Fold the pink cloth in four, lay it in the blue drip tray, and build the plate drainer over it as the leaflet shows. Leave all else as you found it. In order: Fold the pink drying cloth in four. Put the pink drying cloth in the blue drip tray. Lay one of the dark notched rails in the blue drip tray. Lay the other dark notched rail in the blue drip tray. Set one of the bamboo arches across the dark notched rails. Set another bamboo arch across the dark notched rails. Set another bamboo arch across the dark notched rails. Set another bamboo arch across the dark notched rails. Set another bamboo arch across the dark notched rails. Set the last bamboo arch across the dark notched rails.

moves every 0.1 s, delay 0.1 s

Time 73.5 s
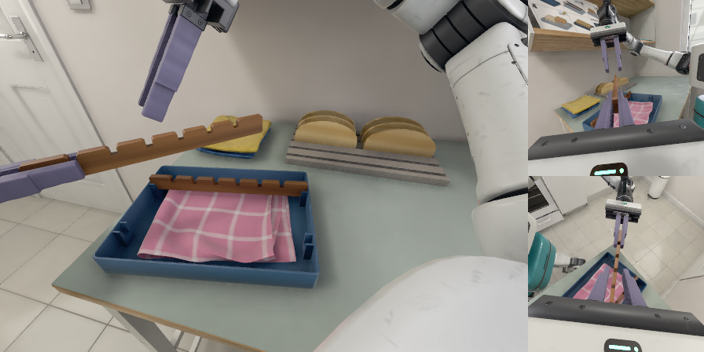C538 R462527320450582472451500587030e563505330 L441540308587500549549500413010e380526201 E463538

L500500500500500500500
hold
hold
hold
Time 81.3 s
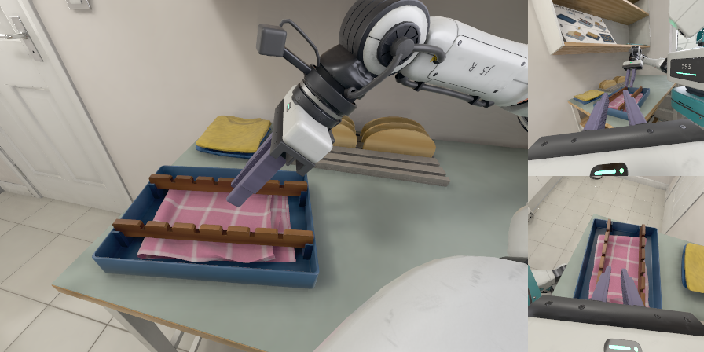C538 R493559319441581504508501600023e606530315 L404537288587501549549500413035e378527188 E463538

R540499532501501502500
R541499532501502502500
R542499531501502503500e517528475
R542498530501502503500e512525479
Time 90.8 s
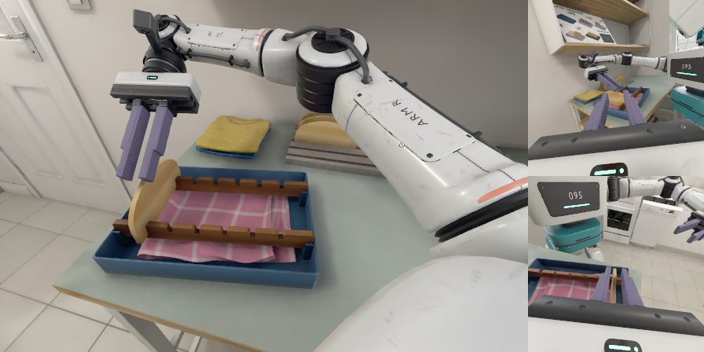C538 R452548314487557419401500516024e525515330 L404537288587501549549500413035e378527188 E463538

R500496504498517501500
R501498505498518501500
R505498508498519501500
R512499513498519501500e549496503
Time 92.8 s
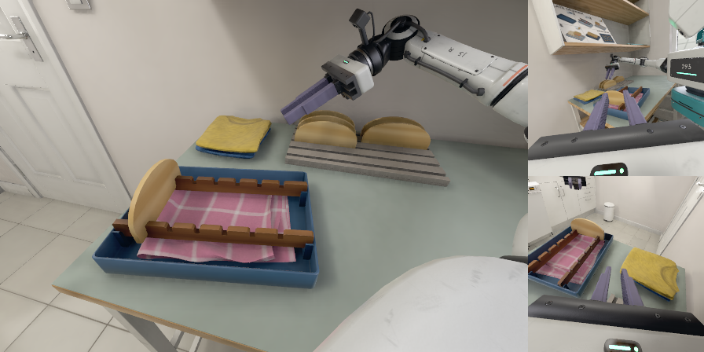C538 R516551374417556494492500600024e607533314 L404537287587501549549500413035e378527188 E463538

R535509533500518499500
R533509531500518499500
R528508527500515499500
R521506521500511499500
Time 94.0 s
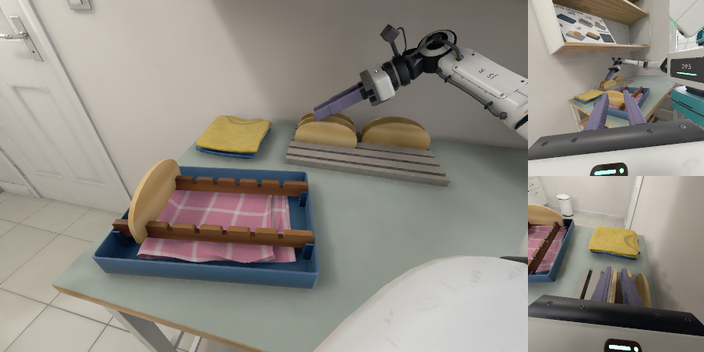C538 R534559390421557520524500597024e612539309 L404537288587501549549500413035e378527188 E463538

R501521500
R501519500
R500515500
R500509500
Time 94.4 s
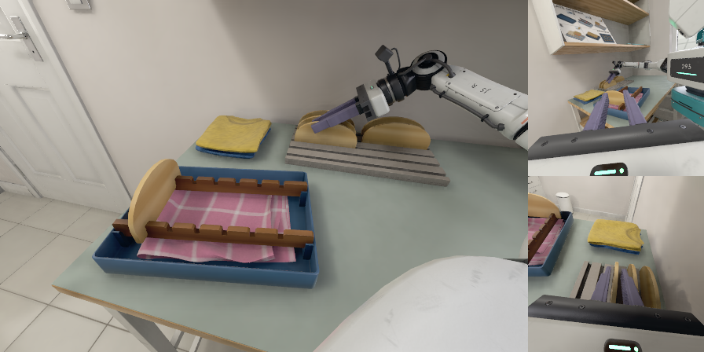C538 R534567391420557520524500597024e613541307 L404537288587501549549500413035e378527188 E463538

hold
hold
R500500500500500499477
hold
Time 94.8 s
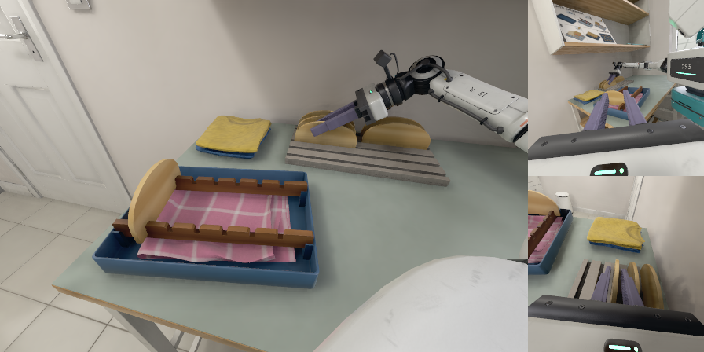C538 R534568391421558520524500597024e613541307 L404537288587501549549500413035e378527188 E463538

hold
hold
hold
hold
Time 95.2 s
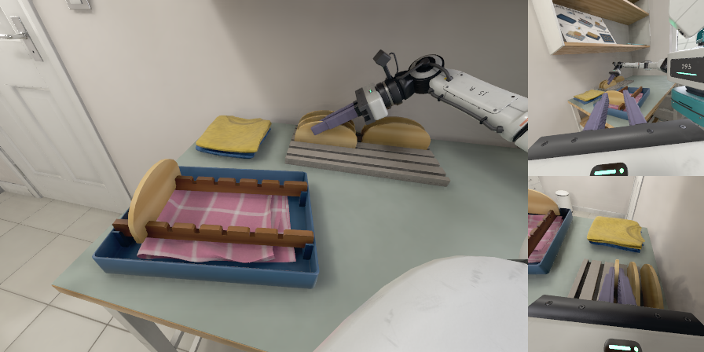C538 R534568391421558520524500597008e613541307 L404537288587501549549500413035e378527188 E463538

R500498500
R500488499
R498478498500499500500
R491476492500494500500
R485480484500489500500
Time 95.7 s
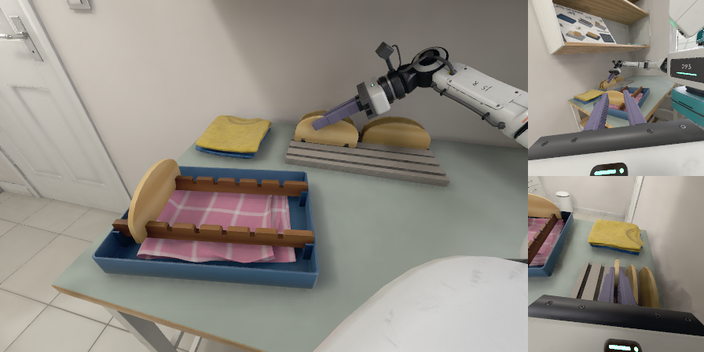C538 R534562390421558518523500597008e612539309 L404537288587501549549500413035e378527188 E463538

R480485478500486501500
R477489475500483501500
R476492473500482500500
R475492473500482500500
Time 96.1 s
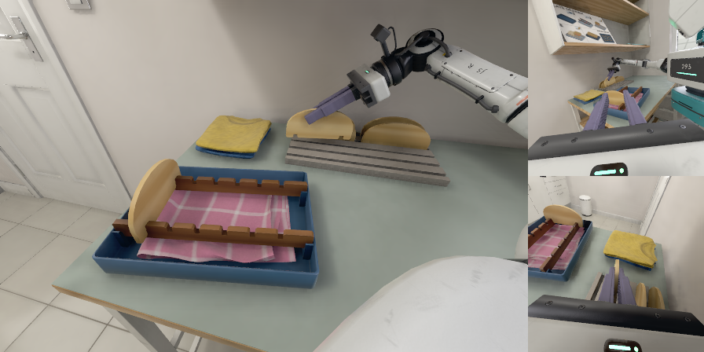C538 R524556380418557500500500600008e608535313 L404537288587501549549500413035e378527188 E463538

R475493473500482500500
R475494472500482500500e486487511
R475495471500483501500e485484512
R474494471500483501500e483487513
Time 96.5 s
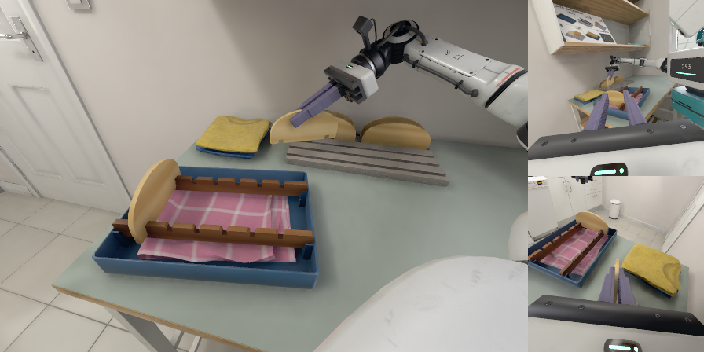C538 R513553367421557478473500596008e602529319 L404537288587501549549500413035e378527188 E463538

R474495470500482500500e481488513
R473497470499482500500
R472497469499483500500
R471498469500483500500
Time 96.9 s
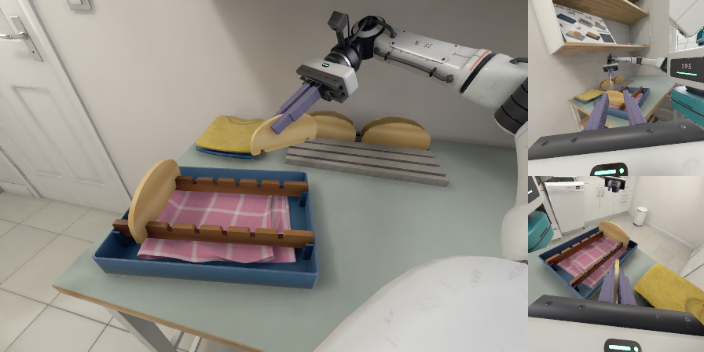C538 R501551354430557457448500585008e592524325 L404537288587501549549500413035e378527188 E463538

R471498469500482501500
R472498469500482501500e470488512
R473498471500483500500
R474497472500483500500
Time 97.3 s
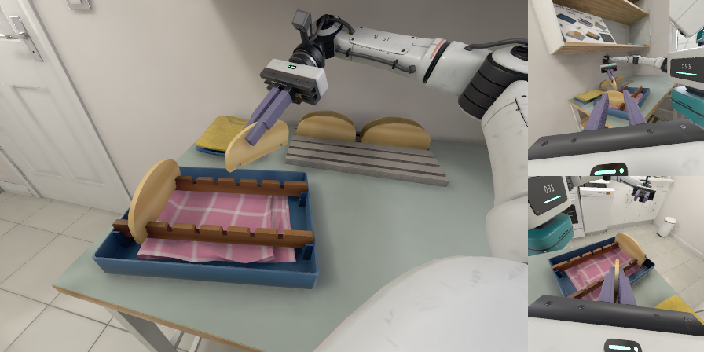C538 R489550340444557440427500568008e579519330 L404537288587501549549500413035e378527188 E463538

R475498473500483500500
R476499473500483500500
R476498474500483500500
R477498475500483500500e456493504
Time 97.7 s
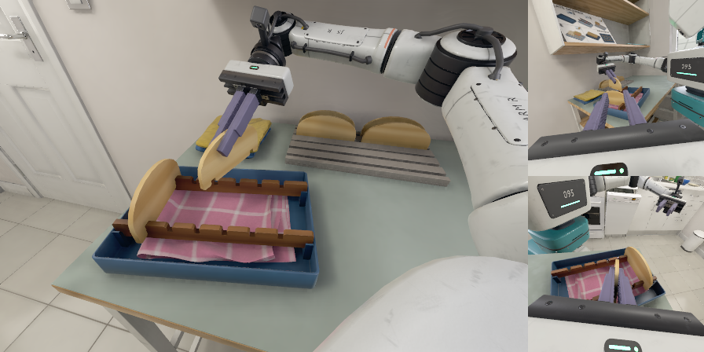C538 R478549328462557427411500546008e562517334 L404537288587501549549500413035e378527188 E463538

R477498475500482500500e455493500
R478498476501483500500
R480500478501484500500
R482503481500486501500
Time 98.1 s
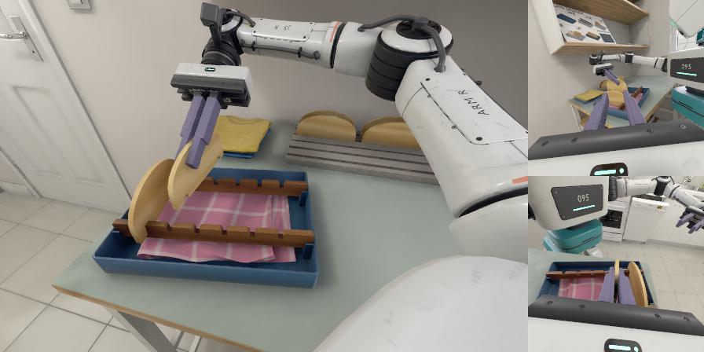C538 R468548317483558420402500521008e542515334 L404537288587501549549500413035e378527188 E463538

R488509488500491500500
R494514494500495500500
R498510498
hold
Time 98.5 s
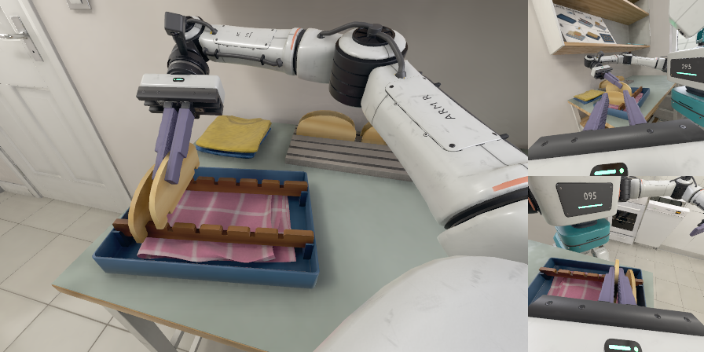C538 R463553312494557418400500508008e534517333 L404537287587501549549500413035e378527188 E463538

hold
R501506501
R501511501
R501512500500500499500
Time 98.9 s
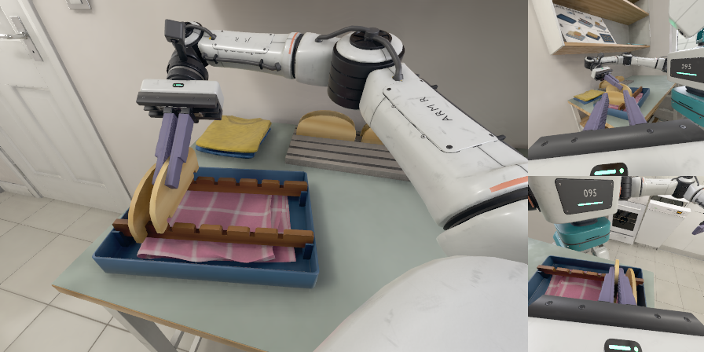C538 R463555313493557418400500508008e535519334 L404537288587501549549500413035e378527188 E463538

R500512500
R500512500
R500511500e501500500
R500506500e499499500
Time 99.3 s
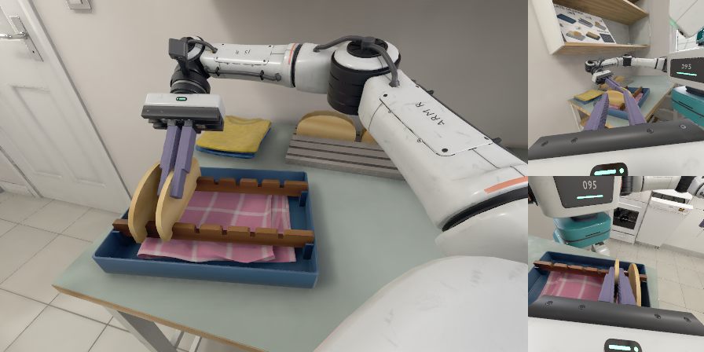C538 R463560313494557418400500508008e535520334 L404537287587501549549500413035e378527188 E463538

hold
hold
hold
R500500500
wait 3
R500500500500500500516
hold
hold
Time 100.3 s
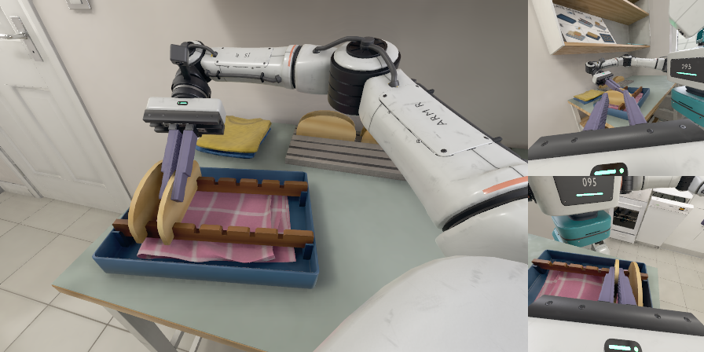C538 R463560313494558418400500508008e535520334 L404537288587501549549500413035e378527188 E463538

hold
hold
hold
R500496500
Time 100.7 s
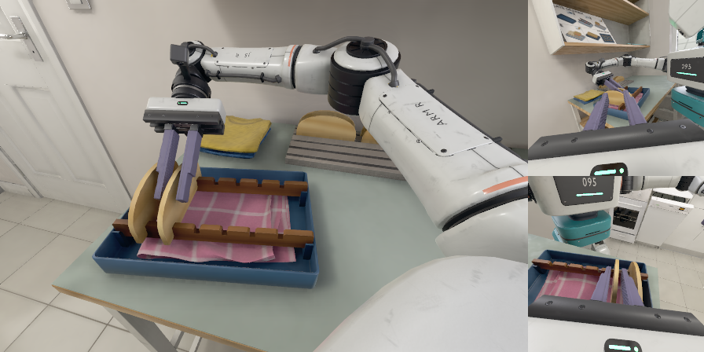C538 R463560313494558418400500508024e535520334 L404537288587501549549500413035e378527188 E463538

R500484500
R501473501500501500500
R504468505500504501500
R508472511498509502500
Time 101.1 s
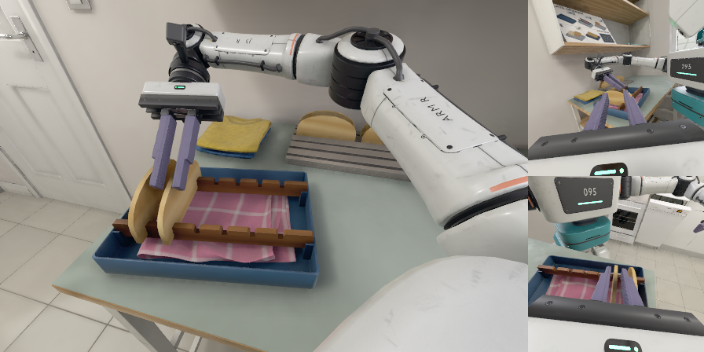C538 R464550314491558419401500511024e537516333 L404537288587501549549500413035e378527188 E463538

R513484517497513502500
R518495521497516502500e545500503
R525499524497518502500e553501501
R532500526498519501500
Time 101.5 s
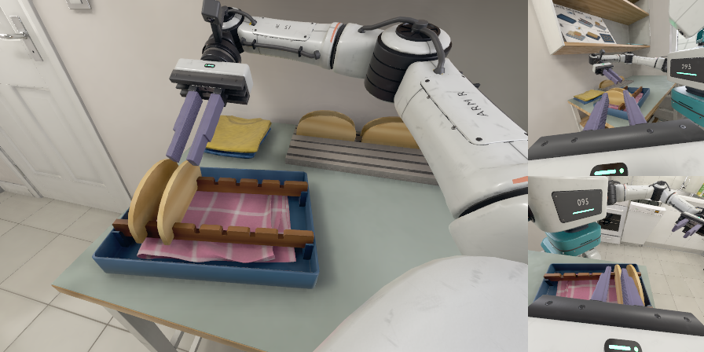C538 R472546322470554421406498534024e555516335 L404537288587501549549500413035e378527188 E463538

R538501528499519500500
R542501528500518500500
R543501528500517499500
R544502527500517499500e545508484
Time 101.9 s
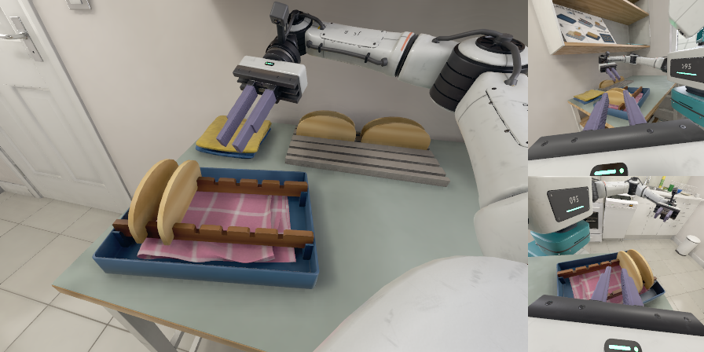C538 R490547335449553432419498559024e580520330 L404537287587501549549500413035e378527188 E463538

R545502527500516499500
R546501527500516498500
R545502528500516498500
R545502527501516498500
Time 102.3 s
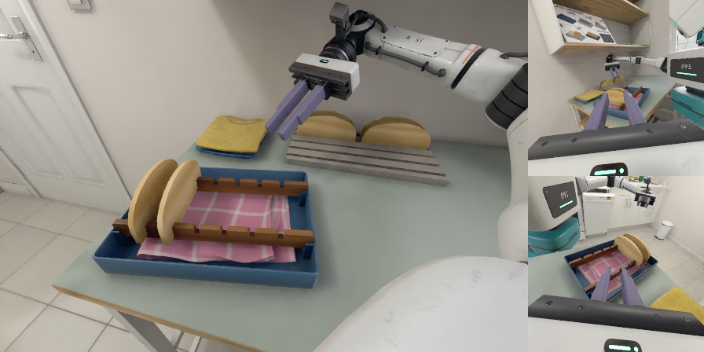C538 R510547347434554448437499578024e597526322 L404537287587501549549500413035e378527188 E463538

R546502527501516498500
R546502527500516498500
R547503527500516498500
R547503527501516498500
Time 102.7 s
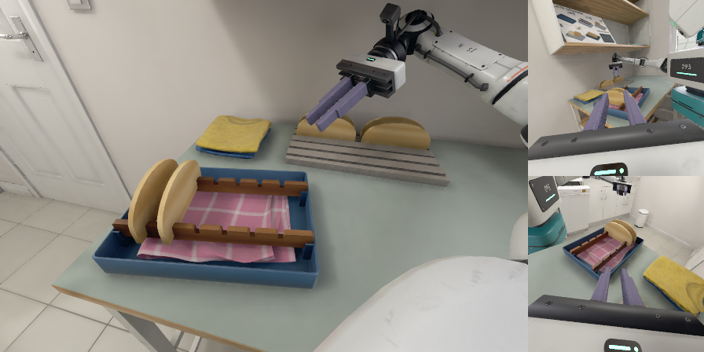C538 R531548359424556466459500591024e607533315 L404537287587501549549500413035e378527188 E463538

R546504528501516498500
R546504528500516498500
R547505527500517499500
R548506527500517499500
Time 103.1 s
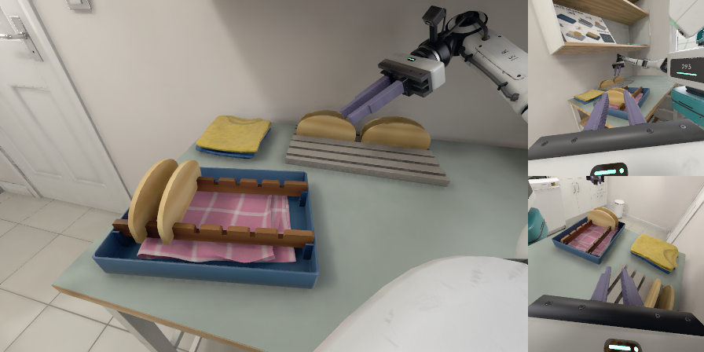C538 R552550371419557486484500599024e611537310 L404537287587501549549500413035e378527188 E463538

R548507527500518499500
R546508527501518499500
R546508526501518500500
R542508524500516500500
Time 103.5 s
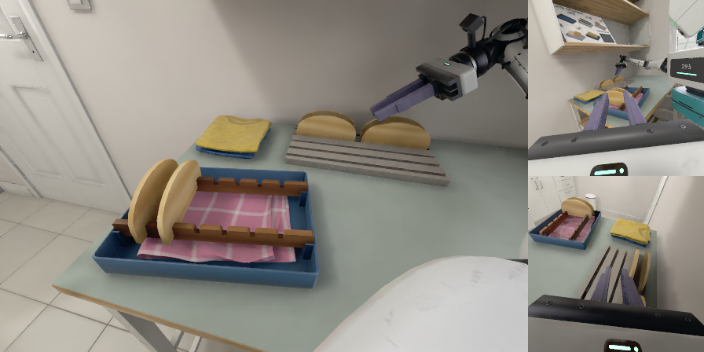C538 R573553383419557509511500599024e613539307 L404537287587501549549500413035e378527188 E463538

R532506519500512500500
R520504512501508500500
R509502506501504499500
hold
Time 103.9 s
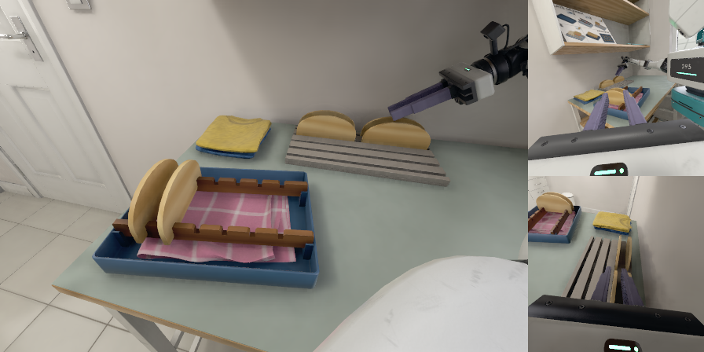C538 R583556388420557520524500597024e613539307 L404537287587501549549500413035e378527188 E463538

hold
hold
hold
R499508500
R499516500
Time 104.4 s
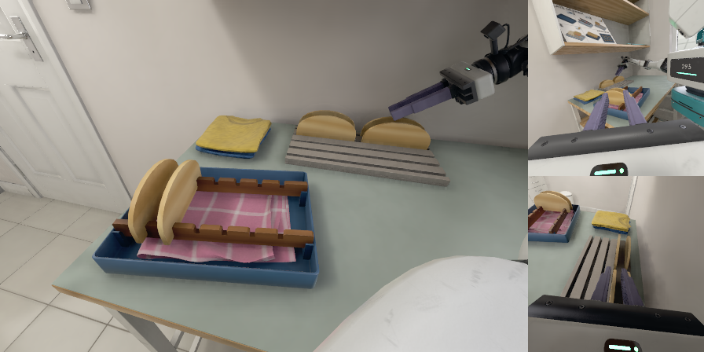C538 R583556389421558520524500597024e614539307 L404537288587501549549500413035e378527188 E463538

R499521500
R500522500499501500500
R499519500
R500515500
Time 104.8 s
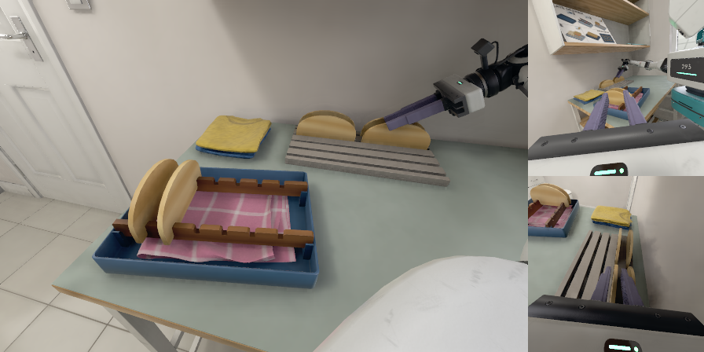C538 R583565389421558520525500597024e615542304 L404537288587501549549500413035e378527188 E463538

R500509500
hold
hold
R500500500500500500477
